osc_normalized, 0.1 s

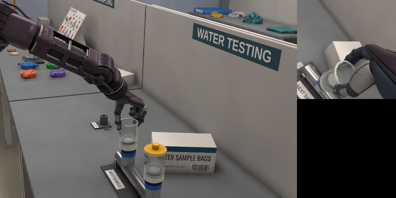R 312 -554 176, 0 -1 -100, 100 -2 0, 46, tips 12 8 104, 20 66 105, 5 67 104, -9 36 47, -19 35 42. Base. Camera -270 -1314 607, 61 71 -35, 77 -64 5

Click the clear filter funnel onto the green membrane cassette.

[0.000, 0.000, 0.000, 0.000, 0.000, 0.000, 0.22, 0.000, 0.000, 0.000, 0.000, 0.000, 0.000, 0.000, 0.000, 0.000, 0.000, 0.000, 0.000, 0.000, 0.000, 0.000, 0.000, 0.000, 0.000]
